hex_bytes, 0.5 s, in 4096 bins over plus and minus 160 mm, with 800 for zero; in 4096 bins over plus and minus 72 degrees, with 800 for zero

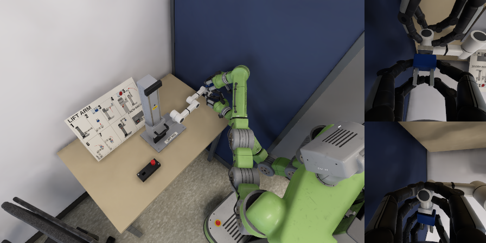R 189 959 837, -51 11 85, -86 0 -51, 0, tips 19 -7 141, 18 5 140, -18 19 145, -18 -16 144. L 173 873 852, -47 74 49, -69 5 -72, 37, tips 18 25 146, 18 -28 146, -18 -5 139, -18 4 140. Base. Camera 1860, 2 83 55, 100 -2 0

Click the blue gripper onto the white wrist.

800800800800800800FFF80080080080080D80180080E801800800800825806821800800800D3E800800800800800800800800800800800800800800800
